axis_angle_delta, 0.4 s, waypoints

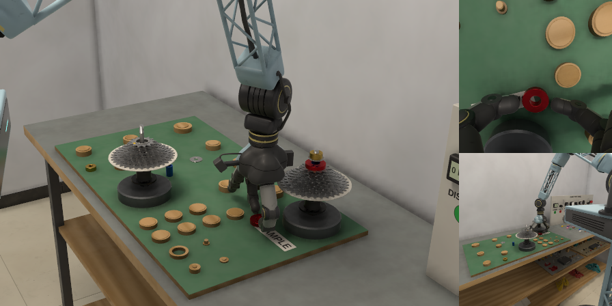R 654 182 28, -1 0 -100, 1 100 0, 45, tips 0 -35 158, 30 124 157, 0 33 160, -30 124 157. Camera 300 -976 740, 22 88 -42, 97 -24 1

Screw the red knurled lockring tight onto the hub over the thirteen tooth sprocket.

position: 0.0 0.0 -0.3; rotation: 0.31 -0.90 -0.31 0.2; thumb: 0.0 0.0 0.0; index: 0.0 0.0 0.0; middle: 0.0 -0.1 0.0; ring: 0.0 0.0 0.0
